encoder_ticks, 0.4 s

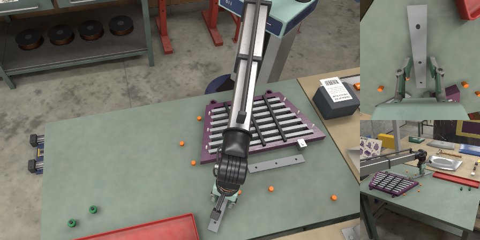R joints -32 85 231 230 0 -85 10, 830 483 16, 0 0 -100, 37 -93 0, 42. Torso joints 680. Base. Camera 1166 628 965, -40 -40 -82, -70 71 -1
1687,3018,231,230,2050,1078,2164,42,680,0,0,2048

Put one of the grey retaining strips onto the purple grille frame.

1687,3017,231,230,2050,1078,2164,2,680,0,0,2048
